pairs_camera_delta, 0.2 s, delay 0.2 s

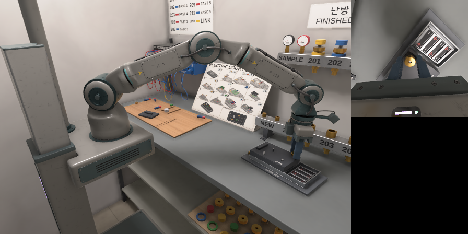R 427 127 781, 4 92 40, -23 40 -89, 29. Base. Camera 511, -5 -92 -40

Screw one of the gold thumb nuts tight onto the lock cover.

position x=+0 y=+1 z=-1 rotation rx=-2.2 ry=-48.1 rz=-21.3 | base forward=+0 left=+0 turn_left=+0.0
